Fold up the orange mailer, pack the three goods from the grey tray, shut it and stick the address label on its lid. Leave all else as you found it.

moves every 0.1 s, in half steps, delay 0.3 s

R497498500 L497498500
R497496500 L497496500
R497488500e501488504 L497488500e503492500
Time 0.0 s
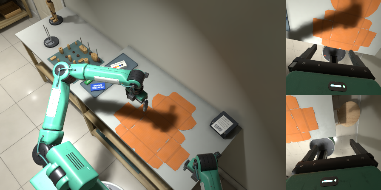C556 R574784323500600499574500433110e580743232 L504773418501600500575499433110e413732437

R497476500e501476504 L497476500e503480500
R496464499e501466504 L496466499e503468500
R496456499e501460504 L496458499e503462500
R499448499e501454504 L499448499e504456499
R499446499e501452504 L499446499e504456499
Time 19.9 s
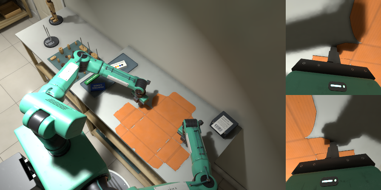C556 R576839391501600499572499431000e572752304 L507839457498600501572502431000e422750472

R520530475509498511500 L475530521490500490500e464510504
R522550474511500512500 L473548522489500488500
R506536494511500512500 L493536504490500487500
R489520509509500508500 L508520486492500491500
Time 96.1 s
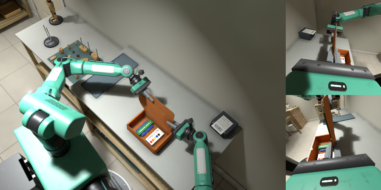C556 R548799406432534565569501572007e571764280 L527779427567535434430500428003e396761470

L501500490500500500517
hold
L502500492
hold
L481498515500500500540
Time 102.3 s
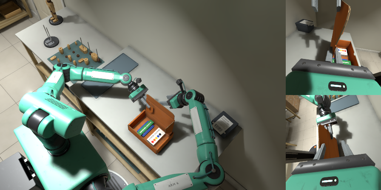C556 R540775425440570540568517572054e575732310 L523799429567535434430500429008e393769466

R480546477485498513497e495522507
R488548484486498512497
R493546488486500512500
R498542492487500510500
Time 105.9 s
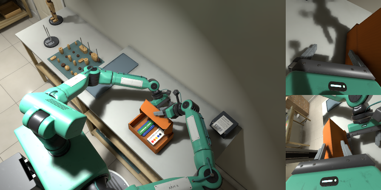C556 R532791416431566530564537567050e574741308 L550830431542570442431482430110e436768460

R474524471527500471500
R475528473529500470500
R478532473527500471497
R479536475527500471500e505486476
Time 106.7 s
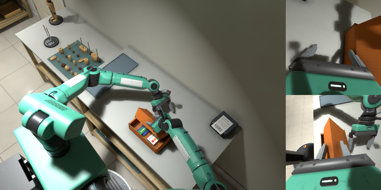C556 R522798406455570555571491570045e578736292 L549830431541569441430483431109e436768460

R488540486523500476500
R491538489520502479503
R493538492517502481500
R494538494513500486500
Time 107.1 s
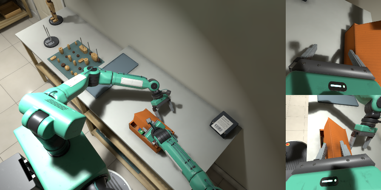C556 R518805402467566568566465566045e578742287 L549830431541570441430483431109e436768460

R493526492498500501497
R492514491482500517500
R490506490473500525500
R488510486472500527510
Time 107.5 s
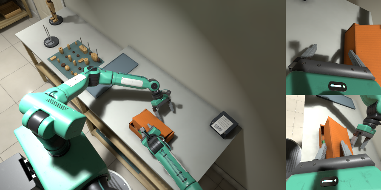C556 R516813400475561575561450561049e574757281 L549830431541570441430483431109e436768460

R488516486474502524500e513442543
R490522487479500519518
R492526491486500512500
R494526494
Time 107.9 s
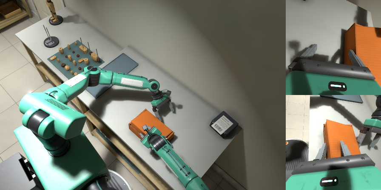C556 R514815398465567565567469567051e576748286 L549830430541570441430483431110e436768460

R493526495
R496520497
R496512497
hold
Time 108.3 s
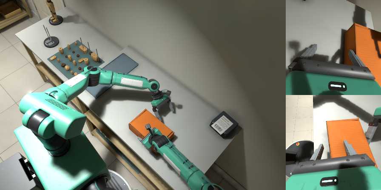C556 R512820396459570559570483569069e577743291 L549830430541570441430483431110e436768460

hold
R502462499 L506456506
R511422499 L509414511e506460519
R538416499502502495500 L500394512502500499500e495446528
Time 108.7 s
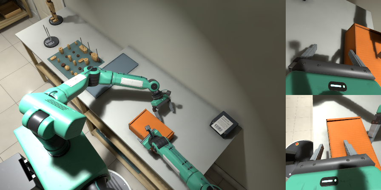C556 R512822396459569559570482569070e577745291 L549830430541570442430483431110e436768460

R568442494502506487500 L478406506505500502460
R584470494503512477500 L442436496512500505460
R589486496507516471500 L414468486519502505460
R590496497506516467500 L395492481523502508460
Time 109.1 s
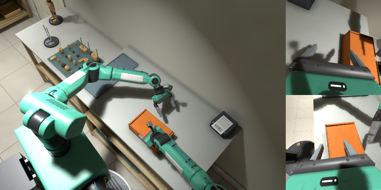C556 R516811396460570559570481569069e579736289 L550816432541570442430483430110e435761464

R592496496505518465460 L392496480523504508460e431462528
R594496495506518467460 L391500478524504510460
R594496495506518467460 L393500477524502510474
R594496495508518466477 L393500477524502510500
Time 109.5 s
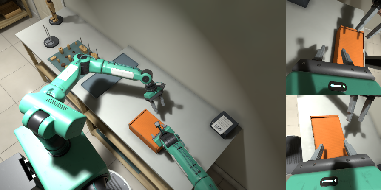C556 R535807395480574565571466561069e579733280 L535807431538579451430489429045e422753471

R594496495507518464500 L400500481523502508500
R591496495506518467500 L435500486515502506500
R592494496506518467500e497516490 L474500494
R592496496508518466500e496520493
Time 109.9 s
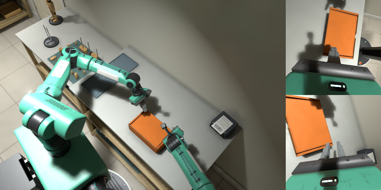C556 R555806395506572569568446550024e579737273 L513808426532588465430498429000e407745475

R592496496508518466500
R591496495506518467500
R591494495505518465500
R589496496507518464500
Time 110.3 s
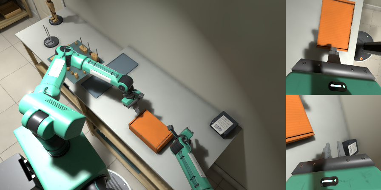C556 R574806394532564570558428539024e578741270 L504808425530591471429501429000e402744476

R589500496508518466500
R586516502506518467500e491538525
R578534511506516469500e489544541
R561562523504510479500e486552552
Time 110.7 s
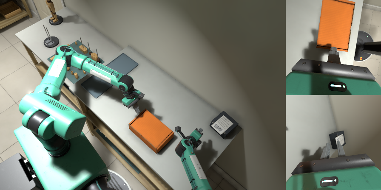C556 R594805393555550567542414529024e576747270 L504808425530591471429500429000e402744476

R547576526
R524554519
R506520506
hold
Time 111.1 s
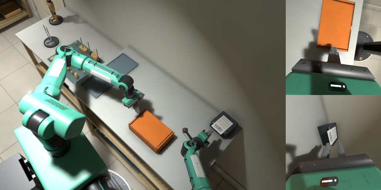C556 R611813395571535561527406522024e574756277 L505808425530591471429500429000e402744476

hold
hold
hold
R500498500
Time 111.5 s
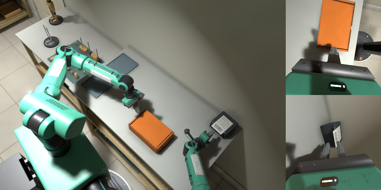C556 R614820398571534561526406522024e573760281 L504808425530591471429500429000e402744476

R500496500
hold
hold
R497498499
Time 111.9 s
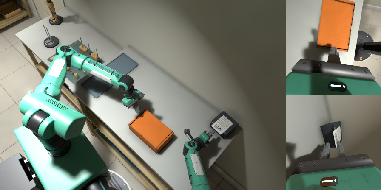C556 R614820398571534561526406522024e573760281 L505808425530591471429500429000e402744476

hold
R507500508
R523502521
R534504531
R537506534
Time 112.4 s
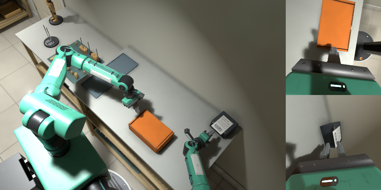C556 R614820398571534561526406522024e573760281 L504808425530591471429500429000e402744476

R529504527
hold
R503496501
hold
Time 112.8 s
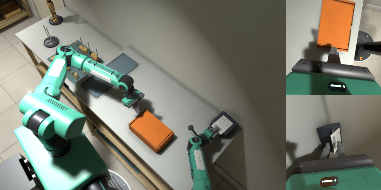C556 R621822405571534561526406522024e572761287 L505808425530591471429500429000e402744476

R499498498500500500476
hold
R499498498
hold
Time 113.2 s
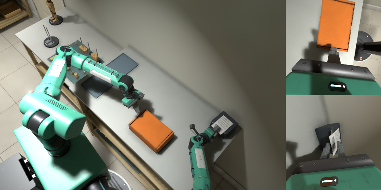C556 R622821406571534561526406522023e572761289 L504808425530591471429500429000e402744476

hold
hold
hold
R494492494e507482501
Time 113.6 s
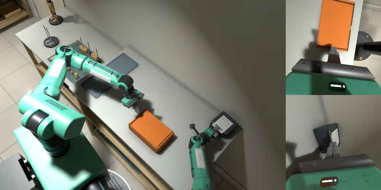C556 R623820406572533562525406521000e572761289 L504808425530591471429500429000e402744476

R491472492
R486454487
R481446483
R473432481500498500500
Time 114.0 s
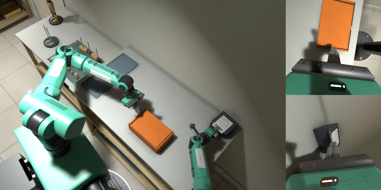C556 R623819406571534561526406521000e572760289 L505808425530591471429500429000e402744476

R463424479500492500500
R455440482500482500500e512458456
R447466488500470500500
R443484493500464500500
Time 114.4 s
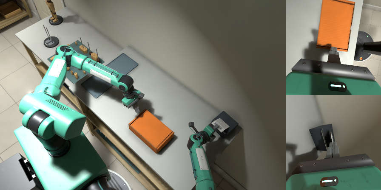C556 R618807402571534562526406522000e575754284 L504808425530591471429500429000e402744476

R439496493500462500500
R437498494500462500500
R438500496500462500500 L499498498
R438498496500462500500
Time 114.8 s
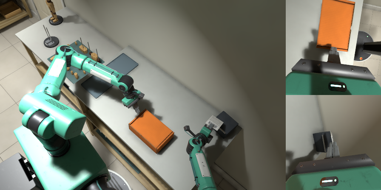C556 R607800400556534576521406527000e576747274 L504808425530591471429500429000e402744476

R437498494501462502500
R437498494501462502500
R438500496500460500500
R438498496500462500500
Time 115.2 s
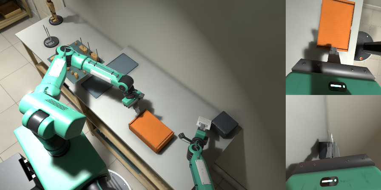C556 R594800399533534588513406532000e576746266 L505808425530591471429500429000e403744476

R438498496500462500500
R437498494500462500500
R439498493500462500500
R440496495500462500500
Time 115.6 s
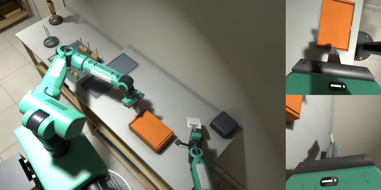C556 R581800399508534594504406534000e575747261 L505808425530591471429500429000e403744476

R438498496500462500500
R438498496501462502500
R437498494501462502500
R435498495500462500500
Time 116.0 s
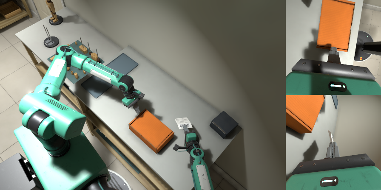C556 R568800398482535592494406534000e574748260 L505808425530591471429500429000e403744476

R436498497500462500500
R438498496500462500500
R437498494500462500500
R438498496500462500500
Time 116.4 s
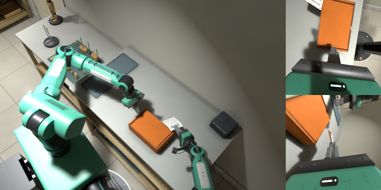C556 R555800397458534584485406531000e574750263 L505808425530591471429500429000e403744476

R436502500500464500500
R429514517500476500500
R426522532500488500500
R450518526
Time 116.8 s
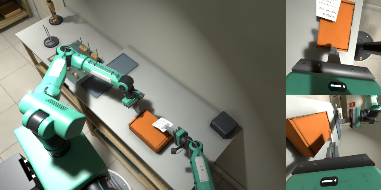C556 R543800396436534569478406526000e575751269 L505808425530591471429500429000e403744476

hold
R499498498
hold
R499500498
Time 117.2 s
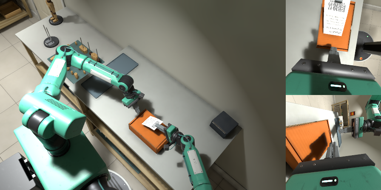C556 R531804401431534563476406524000e575754278 L504808425530591471429500429000e403744476

R501514497
R501528497 L503500496
R502534495 L519500478
R503534494 L541502459e560506496
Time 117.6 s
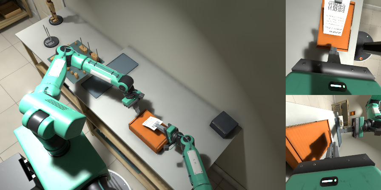C556 R531804401431534564476406524000e575754278 L505808425530591471429500429000e403744476

R508532491 L551502448
R509532488 L553504447500498500500
R511532487 L548514450
R509528488 L542526456
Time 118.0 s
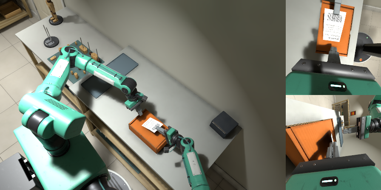C556 R532811400431534564476406524000e573758279 L510808420530591470429500429000e408745476

R505518493 L530546467
L519558480500498500500
L508552491
L503536496
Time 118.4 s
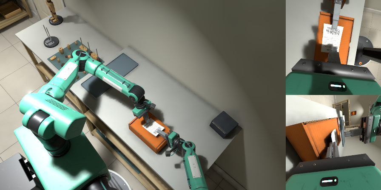C556 R534818398431534564476406524000e572762278 L520812410530591471430500429000e422749473

L497518499
hold
hold
R497500499498500501514
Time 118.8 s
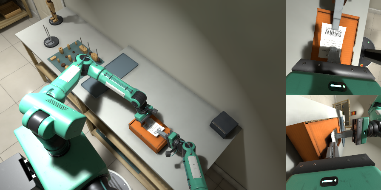C556 R535818398431534564476406524000e571762277 L522821408530591471430500428000e426754470

L497512499
R499498498
hold
R513494486
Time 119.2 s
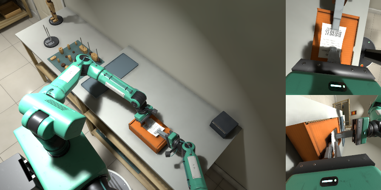C556 R534818398431534564475406523013e571763277 L522821408531591471430500428000e426755470

R536482466
R554470449
R558464444
R558462444 L497502499
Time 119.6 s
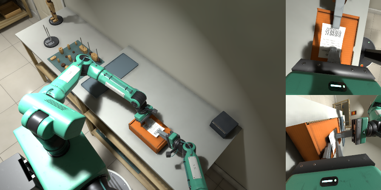C556 R536818396431534564476406524014e571762277 L522821408531591471430500428000e426755470

R557462447 L497486499
R555462446500500500540 L510476485e520488498
R552460446500500500540 L536480462e552494487
R554460445500500500538 L542502456
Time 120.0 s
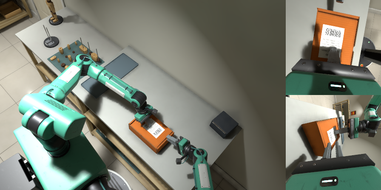C556 R548810384431534564476406524014e573756266 L522821408530591471430500428000e426755470

R555462446 L524526473
R542468460 L506530494
R517482481e502486495 L497516502
L495504503
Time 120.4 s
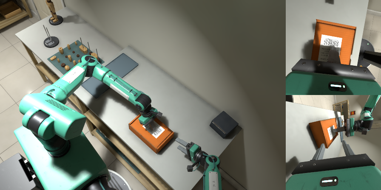C556 R560803373431534564476406524060e573750256 L529820402530591471430500428000e434754468

R499500503 L495486503
L509478488
L536480462
L541502454
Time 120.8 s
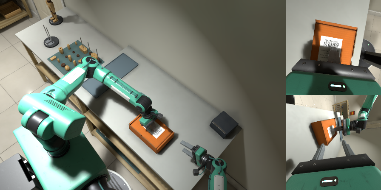C556 R564800369431534564476406524060e572747252 L529821401530591471430500428000e435755466

L523526476
L504532495
hold
hold
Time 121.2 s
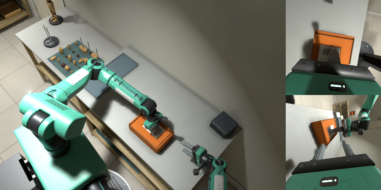C556 R565800369431534564476406524060e572747252 L536820395530591471430500428000e442756463

L494516501501500502500
hold
hold
L490474506
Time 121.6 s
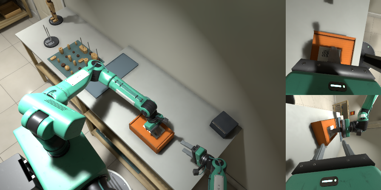C556 R564800369431534564476406524060e573747253 L536821395531590471430500428000e443757462

L481436515e488464520
L464420534e464452534
R495496498 L442436551500500500540e437458540
L428454564500500500540e417466540
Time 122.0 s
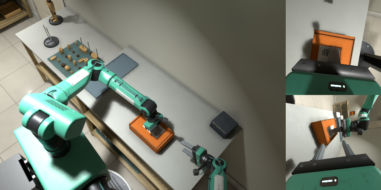C556 R565800369431534564476406524060e573747253 L535818395530591471430500428000e442757463

L424462568500500500540e409472535
L425466570500500500529e407472530
L428466568e406470525
L428466568
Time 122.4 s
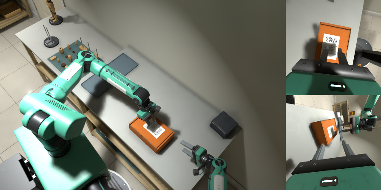C556 R564799369431534564476406524060e573747252 L524806407531591471431501428042e431748471

L426466569
L426466569
L432468563
L455480539
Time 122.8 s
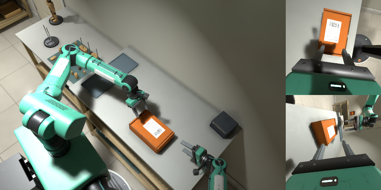C556 R564800369431534564476406524060e572747252 L509799421531591471431501428060e410742476

L482492513
hold
hold
hold
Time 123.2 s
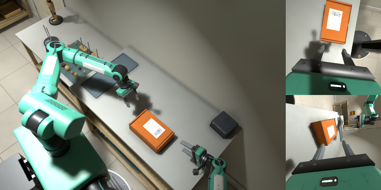C556 R564799369431534564476406524060e573747252 L497793432531591471431501428060e392737477

hold
hold
hold
hold
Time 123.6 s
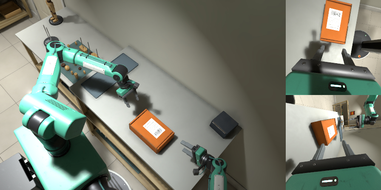C556 R564800369431534564476406524060e573747252 L497794432530591471431500428060e392737477

hold
hold
hold
hold
